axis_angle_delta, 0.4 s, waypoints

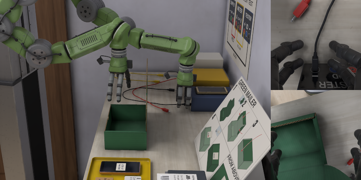R 381 -76 137, 0 0 -100, 0 100 0, 126, tips 18 -74 147, 18 74 147, -18 74 147, -18 -74 147. L 615 107 33, -5 -1 -100, -20 98 0, 42, tips 19 29 146, 18 -29 147, -18 -30 146, -18 30 147. Base. Camera 789 -1403 719, -23 89 -38, 97 25 0

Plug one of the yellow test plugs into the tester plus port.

right position: 0.0 0.0 0.0
left position: -0.3 0.3 0.6; rotation: 0.23 -0.61 -0.76 0.3; gripper: 4.3; thumb: 0.0 0.0 0.0; index: 0.0 -0.1 0.0; middle: 0.0 0.0 0.0; ring: 0.0 -0.1 0.0
base: 0.0 0.0 0.0
